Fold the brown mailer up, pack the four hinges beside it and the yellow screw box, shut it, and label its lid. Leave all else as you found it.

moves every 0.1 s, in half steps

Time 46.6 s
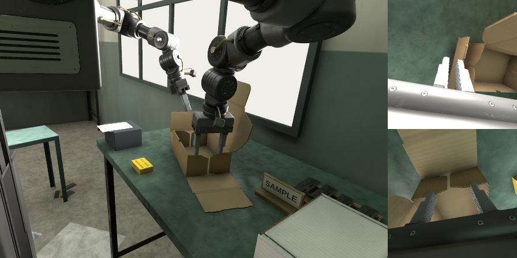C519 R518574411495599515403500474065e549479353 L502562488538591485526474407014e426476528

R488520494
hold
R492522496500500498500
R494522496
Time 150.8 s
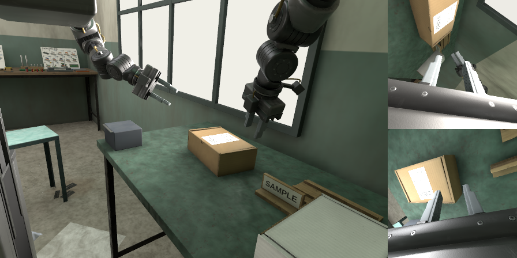C519 R548552406500591541540537416040e555451328 L488539445588538471545413521040e392496515

hold
hold
hold
hold
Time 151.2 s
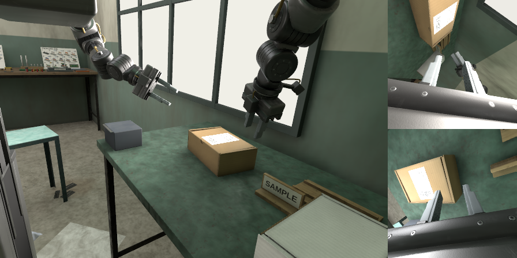C519 R548552406500591541540537416040e555451328 L488539445588539471545413521040e392496515

hold
hold
hold
hold
hold
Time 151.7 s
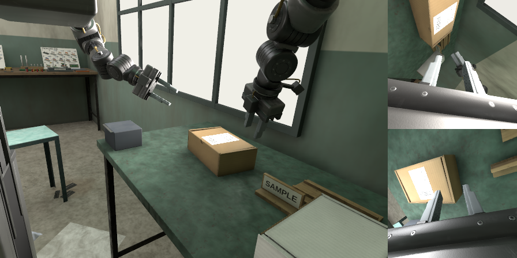C519 R548552406500591541540537416040e555451328 L488539445588539471545413521040e392496515

hold
hold
hold
hold
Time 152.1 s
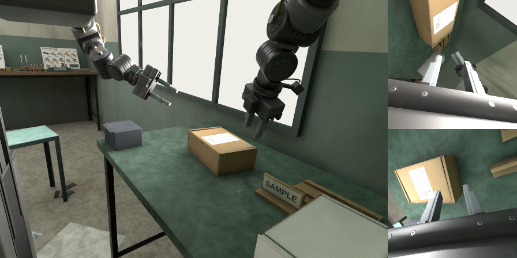C519 R548552406500591541540537416040e555451328 L488539445588539471545413521040e392496515

done
